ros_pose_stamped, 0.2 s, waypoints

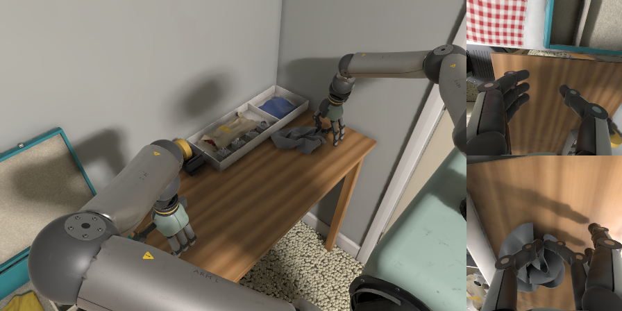R 598 -554 36, 18 0 -98, -98 -4 -18, 0, tips 0 -11 144, 23 78 145, 0 6 144, -23 78 145. L 560 193 135, 8 1 -100, 100 2 8, 49, tips 0 34 145, 23 -33 147, 0 -32 147, -23 -33 147. Base. Camera 96 404 886, 53 -49 -69, -70 -71 -3
right_pose: {position: {x: 0.5984, y: -0.5536, z: 0.0362}, orientation: {x: -0.719, y: 0.689, z: -0.065, w: 0.065}}
right_gripper: {position: 0.0000}
right_thumb: {thumb_x: 0.0000, thumb_y: -0.0108, thumb_z: 0.1437}
right_index: {index_x: 0.0230, index_y: 0.0776, index_z: 0.1453}
right_middle: {middle_x: 0.0000, middle_y: 0.0062, middle_z: 0.1441}
right_ring: {ring_x: -0.0230, ring_y: 0.0783, ring_z: 0.1448}
left_pose: {position: {x: 0.5600, y: 0.1928, z: 0.1348}, orientation: {x: 0.699, y: 0.714, z: 0.029, w: 0.026}}
left_gripper: {position: 0.0488}
left_thumb: {thumb_x: 0.0000, thumb_y: 0.0341, thumb_z: 0.1450}
left_index: {index_x: 0.0230, index_y: -0.0325, index_z: 0.1467}
left_middle: {middle_x: 0.0000, middle_y: -0.0324, middle_z: 0.1468}
left_ring: {ring_x: -0.0230, ring_y: -0.0326, ring_z: 0.1466}
base: {forward: 0.0000, left: 0.0000, turn_left: 0.000}

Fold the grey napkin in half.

right_pose: {position: {x: 0.5983, y: -0.5526, z: 0.0457}, orientation: {x: -0.719, y: 0.689, z: -0.065, w: 0.065}}
right_thumb: {thumb_x: 0.0000, thumb_y: -0.0029, thumb_z: 0.1404}
right_index: {index_x: 0.0230, index_y: 0.0774, index_z: 0.1454}
right_middle: {middle_x: 0.0000, middle_y: -0.0029, middle_z: 0.1400}
right_ring: {ring_x: -0.0230, ring_y: 0.0779, ring_z: 0.1448}
left_pose: {position: {x: 0.5599, y: 0.1927, z: 0.1349}, orientation: {x: 0.699, y: 0.714, z: 0.028, w: 0.026}}
left_gripper: {position: 0.0494}
left_thumb: {thumb_x: 0.0000, thumb_y: 0.0352, thumb_z: 0.1451}
left_index: {index_x: 0.0230, index_y: -0.0328, index_z: 0.1467}
left_middle: {middle_x: 0.0000, middle_y: -0.0327, middle_z: 0.1468}
left_ring: {ring_x: -0.0230, ring_y: -0.0329, ring_z: 0.1466}
base: {forward: -0.0001, left: 0.0000, turn_left: 0.000}
